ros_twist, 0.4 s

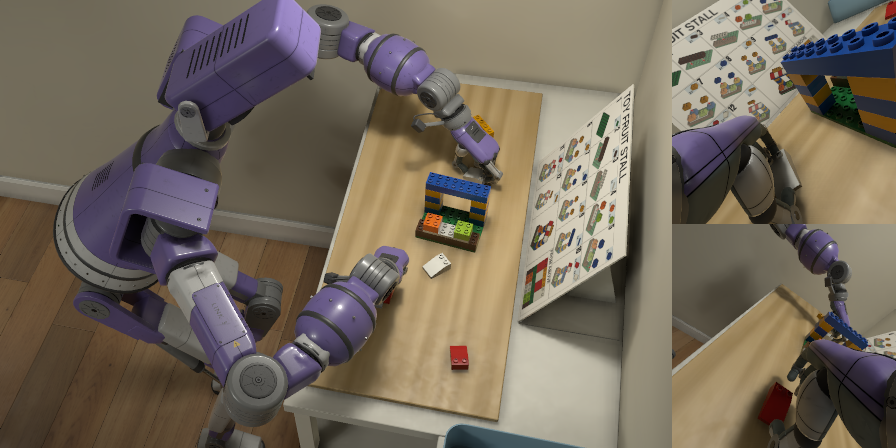R 426 -94 38, 2 6 -100, 21 98 6, 35, tips 15 12 112, 15 81 112, 6 43 74, -10 41 66. L 604 218 13, 5 -3 -100, -85 52 -6, 27, tips 17 -18 107, 16 -76 107, 6 -46 63, -10 -43 56. Base. Camera 507 -1076 1498, -10 61 -79, 99 10 -5

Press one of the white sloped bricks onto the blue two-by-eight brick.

right_twist: {linear: {x: 0.001, y: 0.002, z: -0.047}, angular: {x: 0.02, y: 0.02, z: 0.00}}
right_gripper: {position: 0.036}
right_thumb: {thumb_x: 0.000, thumb_y: 0.000, thumb_z: 0.000}
right_index: {index_x: 0.000, index_y: 0.000, index_z: 0.000}
right_middle: {middle_x: 0.000, middle_y: 0.000, middle_z: 0.000}
right_ring: {ring_x: 0.000, ring_y: 0.000, ring_z: 0.000}
left_twist: {linear: {x: 0.000, y: 0.000, z: 0.000}, angular: {x: 0.00, y: 0.00, z: 0.00}}
left_gripper: {position: 0.012}
left_thumb: {thumb_x: 0.000, thumb_y: 0.000, thumb_z: 0.000}
left_index: {index_x: 0.000, index_y: 0.000, index_z: 0.000}
left_middle: {middle_x: 0.000, middle_y: 0.000, middle_z: 0.000}
left_ring: {ring_x: 0.000, ring_y: 0.000, ring_z: 0.000}
cmd_vel: {linear: {x: 0.000, y: 0.000}, angular: {z: 0.000}}
